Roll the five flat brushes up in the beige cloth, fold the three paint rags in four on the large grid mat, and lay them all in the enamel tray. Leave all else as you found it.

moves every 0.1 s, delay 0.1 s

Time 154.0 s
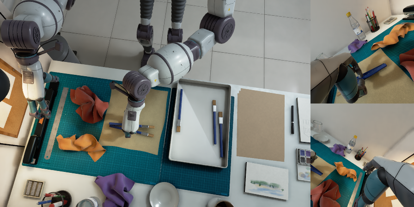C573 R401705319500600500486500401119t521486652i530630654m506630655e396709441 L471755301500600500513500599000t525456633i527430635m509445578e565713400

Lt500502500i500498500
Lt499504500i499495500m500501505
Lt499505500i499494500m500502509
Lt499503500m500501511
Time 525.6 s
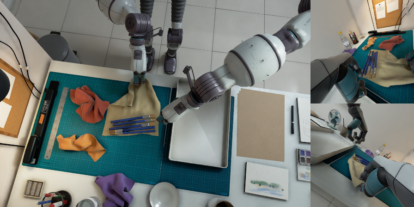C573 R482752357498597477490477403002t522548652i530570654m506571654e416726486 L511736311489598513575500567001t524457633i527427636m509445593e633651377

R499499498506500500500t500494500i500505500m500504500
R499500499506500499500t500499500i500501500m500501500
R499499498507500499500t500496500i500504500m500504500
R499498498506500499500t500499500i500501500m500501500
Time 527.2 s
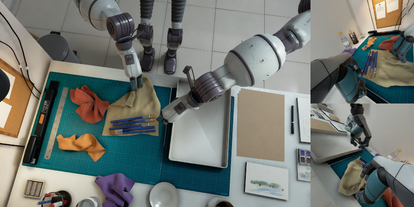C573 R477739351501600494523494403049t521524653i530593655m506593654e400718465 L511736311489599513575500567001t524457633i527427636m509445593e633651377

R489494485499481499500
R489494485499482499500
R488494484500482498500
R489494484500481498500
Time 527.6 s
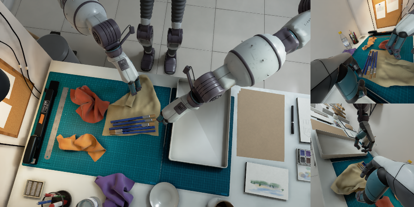C573 R473737345502600494548493412049t521523653i530593655m506594654e388709457 L512736311489599513575500567001t524457633i527427636m509445593e633651377

R489494484500481499500
R489494485500482499500
R489494485500482499500
R489494485499483499500
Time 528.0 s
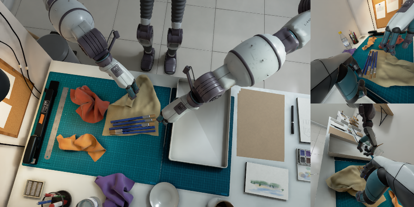C573 R469734339505600494569493428049t521523653i530593655m506594654e380700449 L511736311489599513575500567001t524457633i527427636m509445593e633651377

R493496489499489499500
R497499496500495499500
hold
hold
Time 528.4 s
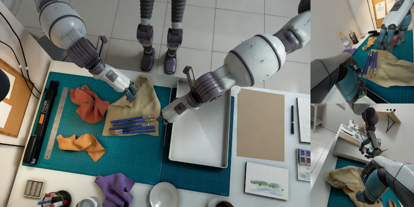C573 R466733335507600494580491441049t521523653i530593655m506594654e377695443 L511736311489598513575500567001t524457633i527427636m509445593e633651377

hold
Lt500504505i499494507m500500505
Lt501515515i498477518m499496525
Lt500537520i500457518m497470550
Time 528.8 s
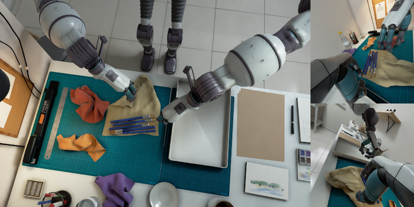C573 R466733335507600494580491441049t521523653i530593655m506594654e377695443 L511736311489598513575500567002t524458634i527425637m509445594e633651377

Lt497548513i503457510m497442552
Lt499535505i505473501m499432533
Lt498520498i503489499
Lt499508498i502494498m500477501
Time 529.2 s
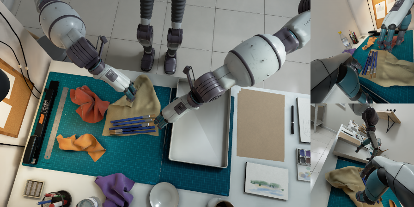C573 R466733335507600495580491441049t521523653i530593655m506594654e377695443 L511736311489598513575500567101t522505654i528376655m505393654e633651377

hold
hold
Li500499500
Lt500501500
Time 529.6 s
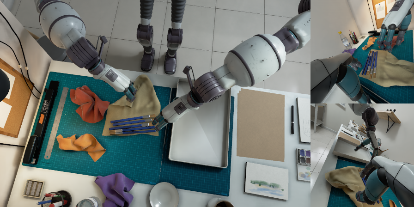C573 R466733335507600495580491441049t521523653i530593655m506594654e377695443 L511736311489598513575500567119t521513652i530371654m506370655e633651377

R501503499501499501500 L500499502500501500500t500499501i500507502m500502500
R502511496501493502500 L501499510500504500500t500495501i500508501m500505500
R504518493502488504500t501499500 L502498517499506499500t500492502i500508501m500507500
R505522491503486505500 L503498520499506499500t500491501i500507500m500509500
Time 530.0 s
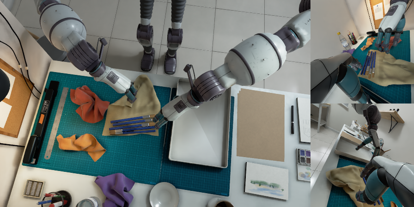C573 R466736334505600496584493446049t521523653i530593655m506594654e378695442 L512735314489599513577500564114t521510653i530378655m506373655e633651378

R505522491503486505500 L503497520499506499500t500490500i500509500m500510500
R504523492502486505500 L503498521499506499500t500490500i500510500m500510500
R504521494502487504500 L502498521499507499500t500491500i500510500m500511500e507494504
R502517496 L500498519499506499500t500491500i500510500m500511500e506494502
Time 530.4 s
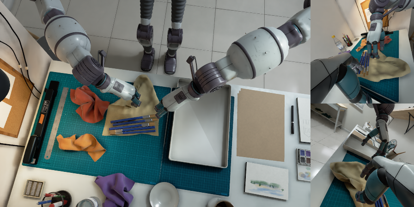C573 R468745331499600500593501464050t522523653i530593655m506594654e383695432 L513734322492599512582500557090t521498654i530389655m506385655e637650380

R501513498 L499498517498506499500t500490500i500510500m500511500
R500513500500500500500 L498501517498506499500t500491500i500510500m500511500
R500510500 L498500517498506499500t500491500i500509500m500511500
R500511500 L497500517499506499500t500491500i500505500m500505500
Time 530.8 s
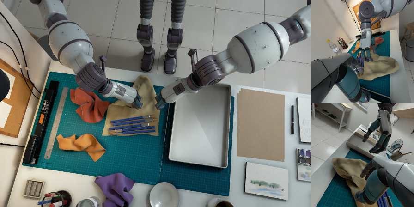C573 R468750330498600501595503468050t522523653i530593655m506594654e385696430 L513734328494599509586500550068t521488654i530400655m506398655e639649381

R499511500 L498500515499505499500t500492500i500504500m500505500
R499507500 L499499508t500500499i500504499m500502499
Lt500502500i500502500m500501500
L500500500t500499500m500501500
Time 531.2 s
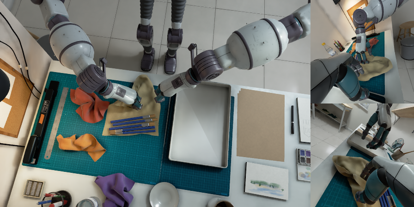C573 R468754330498600501595502468050t522523653i530593655m506594654e386697430 L512734334496600508589500545053t522480653i530407654m506406654e640649382

Li500501500
Rt500503500i500497500m500498500 Lt500498500i500500499
Ri500498500m500499500 Lt500498500i500499500
Rt500507499i500495499m500498500 Li500499500
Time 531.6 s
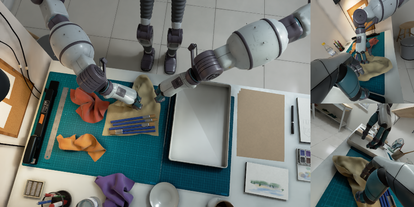C573 R468754330498600501595502468048t522524653i530592655m506593654e386697431 L512734334496600508589500545051t522479653i530408654m506406654e640649382

R501500500500500501500t500511498i500493499m500496499
Rt500511498i500493499
Rt500508499i500495500m500496500
Rt500506499i500496499m500496500
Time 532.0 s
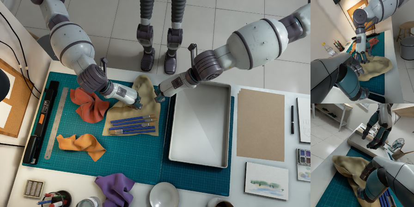C573 R468754330497600501595503468031t522535651i530584654m506589653e386697430 L512734334496600508589500545051t522478654i530407654m506406654e640649382

R500499500501500501500i500496500
Rt500504500i500496500m500496500
Rt500503500i500496500
Rt500504500i500496499m500497500
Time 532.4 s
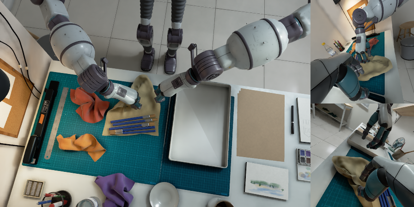C573 R468754330496600501595504468022t522540651i530580654m506584654e387697430 L512734334496600508589500545051t522478654i530407654m506406654e640649382

R500500500500500501500t500504499i500496499m500496499
Rt500504499
Ri500497500m500497500
Rt500502500
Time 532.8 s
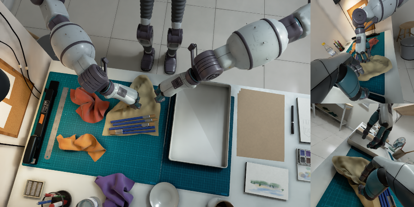C573 R468754330495600502595505468012t522545650i530576653m506580653e387697429 L512734334496600508589500545051t522478654i530407654m506406654e640649382

R500500499500500501500t500502500i500498500m500498500
Rt500502500i500498500m500498500
Rt500502500i500498500m500498500
Rt500502500i500498500m500498500
Rt500503500i500498500m500498500
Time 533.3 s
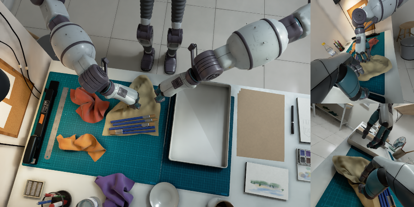C573 R468754330494600502595506468008t522547650i530573653m506578653e387697429 L512734334496600508589500545051t522478654i530407654m506406654e640649382

R500498501i500498500m500498500
R498494502500503499500t500502500i500498500m500498500
R496490503499505498500t500502500i500497500m500498500
R495488504499506497500t500502500m500498500 L500500500
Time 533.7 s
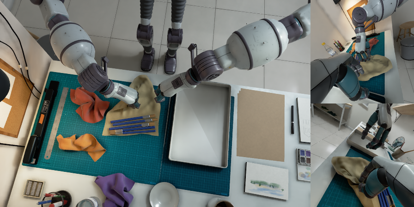C573 R468752330495600502594505466003t522550650i530571653m506575653e386697430 L512734334496600508589500545051t522478654i530407654m506406654e640649382

R496488504499506497500t500503500m500498500
R496489504499507497500i500497499m500497500
R497490503499506497500t500503499
R498494502t500504499i500496499m500498500
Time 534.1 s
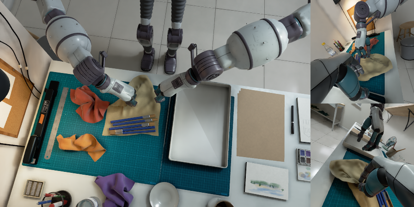C573 R466747332499600500590501457000t522551651i530570653m506572653e383696434 L512734334496600508589500545051t522478654i530407654m506406654e640649382

Ri500495499m500498500
hold
Rt500505499
Ri499495498m500499499
Ri499494498
R499498502500502500500t500506498m500499500
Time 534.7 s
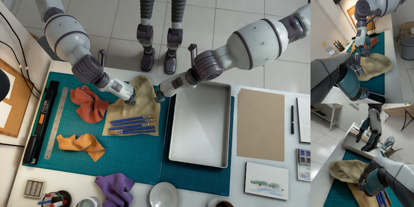C573 R466746332500600500590500456000t522551651i530570654m506570653e382696436 L512734334496600508589500545051t522478654i530407654m506406654e640649382

R497494506500508500500
R495491511500514500500m500499500
R494489513500516500500
R494489514500516500500
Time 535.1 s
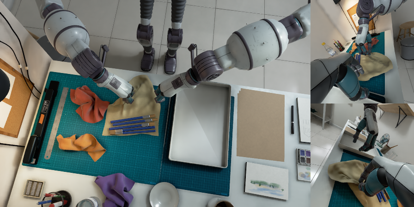C573 R465744335500600500583500444000t522551651i529570654m506569653e380696440 L512734334496600508589500545051t522478654i530407654m506406654e640649382

R494488513500516500500
R495491514500516500500
R495495513499515499500
R495499513499514498500
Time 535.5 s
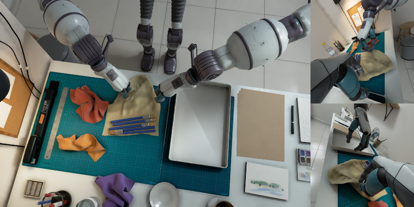C573 R462740340500600500568500426000t522551651i529570654m506569653e377697448 L512734334496600508589500545051t522478654i530407654m506406654e640649382

R495501513499514498500
R495501513500514498500
R496502514500514498500
R496502514499514498500
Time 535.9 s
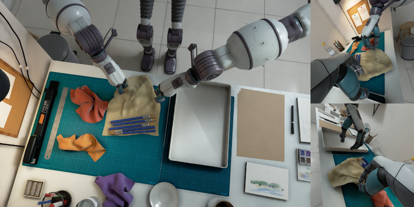C573 R460740346504600499551497414000t522551651i529570654m506569653e377700458 L512734334496600508589500545051t522478654i530407654m506406654e640649382

R496502514499514498500e503507524
R496500511499513498500e503506520
R498500506
R500501502
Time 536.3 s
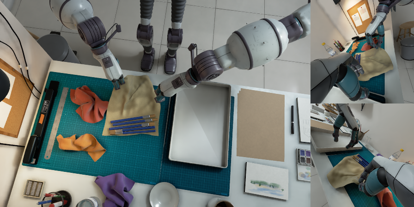C573 R459740351507600497534494406000t522551651i529570654m506569653e378703467 L512734334496600508589500545051t522478654i530407654m506406654e640649382

R500501500500500500500
hold
R500500500
hold
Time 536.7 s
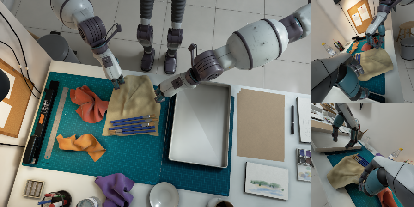C573 R458740351507600497533494406000t522551651i529570654m506569653e378703469 L512734334496600508589500545051t522478654i530407654m506406654e640649382

hold
hold
R499503505500505499500 L497501504499501499500
R498507511499509498500 L494502508499502499500
R498509514499511498500 L493502510499503499500
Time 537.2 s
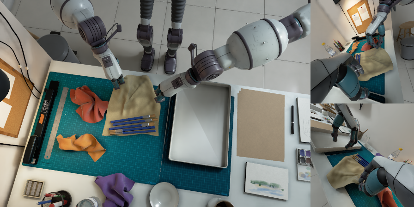C573 R458740351507600497531494405000t522551651i529570654m506569653e378704470 L512734334496600508590500544051t522478654i530407654m506406654e640649382

R497508514499511498500 L493501510498503499500
R498508513499511497500 L493501510
R498508513499511498500 L493503509499502500500
R499508511498509498500 L492504508498502500500
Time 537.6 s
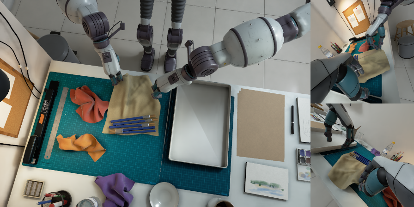C573 R457744357511599494516492402000t522551651i529570654m506569653e382708480 L509735338498600506591500541051t522478654i530407654m506406654e639650382

R499508509498507499500 L491505509498502499500
R499508508498506499500 L490506509
R500507508498506499500 L490506508499501499500
R500507508498506499500 L490507508498501499500e493505497
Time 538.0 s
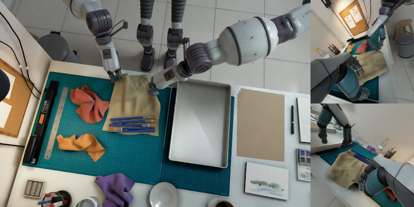C573 R457747361512599490504490401000t521551651i529570654m506569653e387711489 L506737342499600504592500539051t522478654i530407654m506406654e637653381

R499507508498506500500 L490506509498501499500
R499507508498506499500 L491505509498501500500
R500508508499505499500 L492507509499502500500
R500504505499503500500 L494504505499501500500
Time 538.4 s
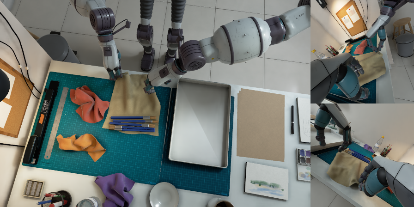C573 R457750364513598486495487401000t521551651i529570654m506569653e392713496 L502739345500600501593500538051t522478654i530407654m506406654e634655380

R500501501
hold
hold
R500500499503500500500
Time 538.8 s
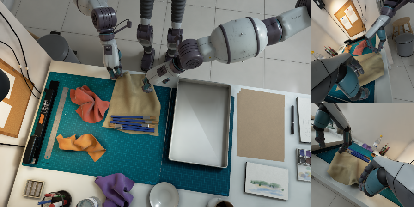C573 R457751365512598485492486401000t521551651i529570654m506569653e394714499 L500740346500600500593500537051t522478654i530407654m506406654e633657380

R500501499505500501500t501502499i500496498m500501500
R500501498506501502500t500494501i500502500m500505501
R501501499506501502500t500492502i500503501m500504502 L500500500
R501499498504500501500t500489502i500507501m500506501
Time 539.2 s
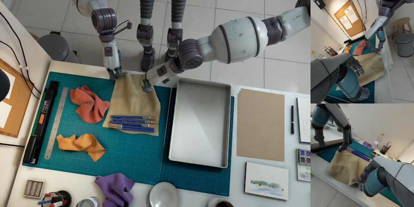C573 R457751365512599489492490401000t521551651i529570654m506569653e394714495 L500740346500600500593500537051t522478654i530407654m506406654e633657380

R500498497t500489501i500509500m500508500
Rt500489500i500510500m500510500
Rt500490500i500510500m500510500
hold
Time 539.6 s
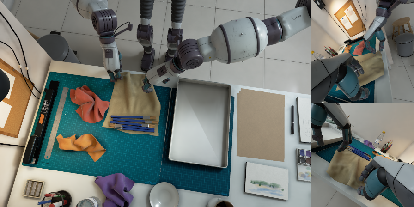C573 R457751364510599494492495400022t521537653i529579654m506579654e394715492 L500740346500600500593500537051t522478654i530407654m506406654e633657380

Rm500503500
R500498500 L500500499t500498500i500501500m500502500
R500490498500499500500 L499499492501496500500m500501500
R499481496499498500500 L498498485502493501500t500494499i500503500m500502500
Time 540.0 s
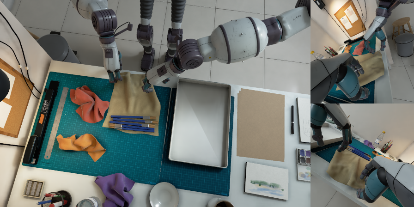C573 R457751364510599494492495400034t521531653i529586654m506586654e394715492 L500740346500600500593500537050t522477654i530407654m506407654e633657380

R499477494499498501500 L497497481502491501500t500497500m500503500
R499478492499497500500t500502500i500499500m500499500 L497497479501490501500t500495500i500505500m500505500
R499485478499496500500m500500501 L495498476500489502500i500504500m500505500
R498494463498495500500t501506499i500497500m500499500 L493500472499488503500t500496500i500504500m500505500e492508497
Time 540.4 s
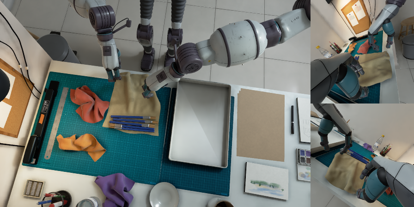C573 R456742362510599493495493400034t521531653i529586654m506585654e391714488 L499739339498600503588500548042t522473653i530410654m506410654e631658379

R499499454498495500500t500503500m500498500 L491501470498488504500t499496500i500504500m500505500
R499499453498494500500t500504500i500496500m500495500e499498459 L490500468498488504500t499496500i500504500m500505500
R499498453498494500500i500496500m500495500e499496459 L490499469498488504500t500496500i500504500m500505500
R499498454497494500500t500503500i500496500m500495500e501495461 L490499470498488504500t500495500i500504500m500505500
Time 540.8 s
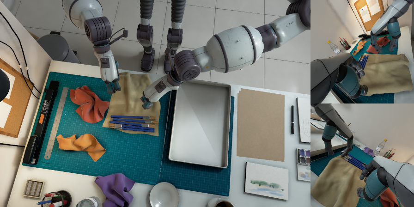C573 R456741345510599491503491400027t522535653i529583654m506583654e391714472 L495739327493600501578504562031t521468653i530416654m506417654e627662378

R499499454497495500500t500503500i500496500m500495500 L491501471497488504500i500504500m500505500
R498498454497495500500t500503500i500495500m500495500 L490500470497488504500t500495500i500505500m500505500
R499499454498494500500t500503500i500495500m500495500 L491501470497488504500t500495500i500505500m500505500
R499500454497495500500t500503500i500495500m500496500 L491501469498488504500t500495500i500505500m500505500
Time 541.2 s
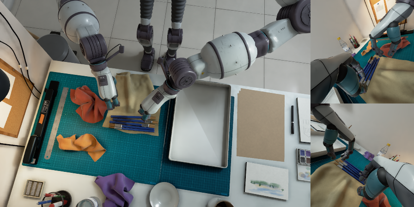C573 R456740326510599489511488401018t522539653i529577655m506577655e392712456 L491739315488599498566510574021t521463653i530421655m506423655e622668377

R498503457497497500500t499503500m500497500 L493504470498488502500t500495500i500505500e483514498
R498508462t499504500i500497500m500497500 L495508471497488501500t500498500i500501500m500501500e482514498
R498510464498500500500t500504500 L497510471497488501500t500494498i500504499m500502499e481515499
R497510464497500500500t500502499i500497499 L498511471497488501500t500498500i500503500m500503500e480515500
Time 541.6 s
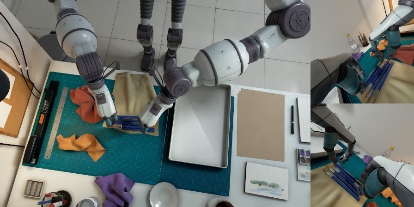C573 R455741308511599488516486402009t521542653i529572655m506572655e396710442 L488740302485599493552514584010t522457653i530426655m506427655e614673376

R498510463t500500501i500499500m500499500 L498510471497487500500t500499500i500501500m500501500e479515499
R497510466498500499500t500499500 L498510473498488500500t500497499i500502499m500501499
R499508479t500504499i500498499m500498499 L498507483498493500500t500499500i500502500m500501500
Rt500502500i500499500m500499500 L499502493498497500500t500498500i500501500m500501500
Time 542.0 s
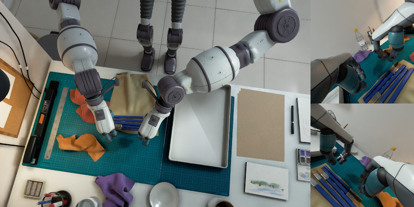C573 R455746293511598486517484403006t521544653i529571654m506571655e401708432 L487744290485598489537516592005t522454653i530429654m506429654e606679375

Rt500502500i500499500m500499500 Lt500495499i500503499m500502500
Rt501505498i500497499m500498499 Lt500502500i500499500m500499500
R500500500t500500501i501500500m500501500 Lt500498500i500501500m500501500
Rt500499501 Lt500503501i500498501m500499500
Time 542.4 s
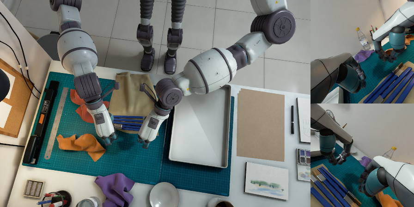C573 R455746291512598485517483403001t522547653i529569654m506569654e402708431 L487745288486598487534518592000t522451652i530431653m506431654e605680376

R500501498i500502501m500501501 L500502499t500501500
R500501499 Lt500502501i500500501
hold
R500500500
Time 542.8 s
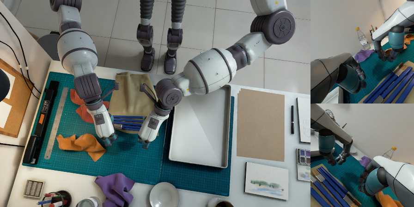C573 R454746290512598485517483403003t521547653i530570654m506570655e402708430 L487745288486598487534518592003t522453653i530430655m506430654e605680376

hold
hold
R500505500 L500505500
R500510501 L500510500
R500514501 L500513501
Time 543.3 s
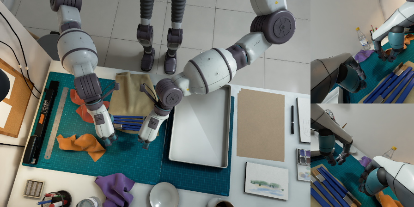C573 R454747290512598485517483403002t521547653i530570654m506570655e402708430 L487746288486598487534518592003t521454654i530431655m506430654e604680376

R500513501 L500512500
R500512501 L500512500500500500500
R500512502 L500512501
R500508503 L501508503
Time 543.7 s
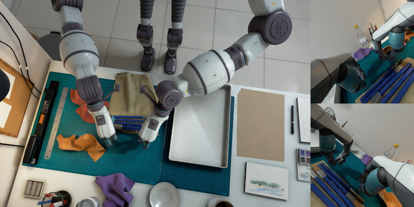C573 R454752291512598485517483403002t522547653i530570654m506570655e403709431 L487750288486598487534518592003t521454654i530431655m506430654e603683377

R501503506 L501503506
R501500507 L501500507
R501499507 L501500507
R501500507 L501500507e504498501
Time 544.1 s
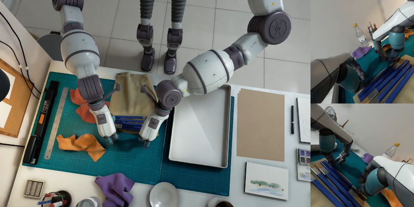C573 R455754292512598485517483403002t521547653i530570654m506570655e403710433 L487753289486598487534517592003t521454654i530431655m506430654e604684378

R501500507 L501500507
R501501507 L501500506
R501501507 L501501507
R501500507 L501500507
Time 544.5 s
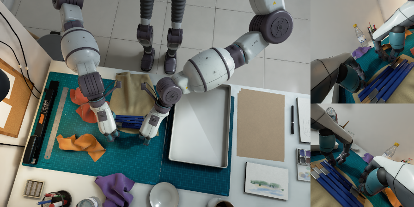C573 R455754295512598485516483403002t522547653i530570654m506570655e402711436 L487753292486598487534518592003t522454654i530431655m506430654e605684379

R501499507 L501500507
R501500507 L501500507
R501501507 L501500507
R501501507 L501500507
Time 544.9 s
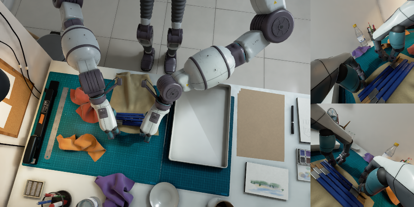C573 R456754299512598485517483403002t522547653i530570654m506570655e402711438 L488753295486598487534517592003t522454654i530431655m506430654e607685381

R501500507 L501500506
L500500504
L500500501
hold
